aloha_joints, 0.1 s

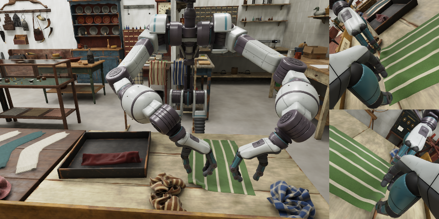R joints 77 19 -71 63 95 -63 -58, 777 48 875, -1 2 -100, 0 100 2, 41, tips 22 28 153, 30 89 155, 6 89 155. L joints 79 38 -75 61 111 -68 -80, 789 235 870, 1 -2 -100, 0 100 -2, 41, tips 21 -27 153, 30 -88 155, 5 -88 154. Torso joints 533. Base. Camera 1499 11 1402, -93 -11 -36, -11 99 -2
[1.377, 0.669, -1.304, 1.060, 1.943, -1.189, -1.394, 0.34, 0.021, -0.027, 0.153, 0.030, -0.088, 0.155, 0.005, -0.088, 0.154, 1.343, 0.334, -1.241, 1.108, 1.656, -1.101, -1.015, 0.34, 0.022, 0.028, 0.153, 0.030, 0.089, 0.155, 0.006, 0.089, 0.155, 0.533, 0.000, 0.000, 0.000]

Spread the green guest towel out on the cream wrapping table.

[1.374, 0.663, -1.303, 1.051, 1.942, -1.189, -1.400, 0.34, 0.021, -0.027, 0.153, 0.030, -0.089, 0.155, 0.005, -0.087, 0.154, 1.338, 0.333, -1.241, 1.107, 1.655, -1.098, -1.018, 0.34, 0.022, 0.028, 0.153, 0.030, 0.089, 0.155, 0.006, 0.089, 0.155, 0.533, 0.000, 0.000, 0.000]
